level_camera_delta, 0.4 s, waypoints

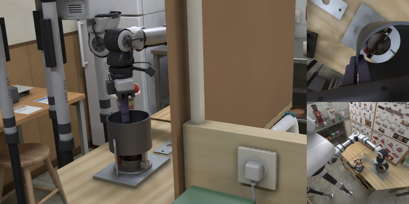R -106 412 1204, 0 100 0, 25 0 -97, 5. Base. Camera 551, -2 29 96, 100 6 0

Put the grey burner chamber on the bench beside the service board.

R503434503499500500495 B500500500
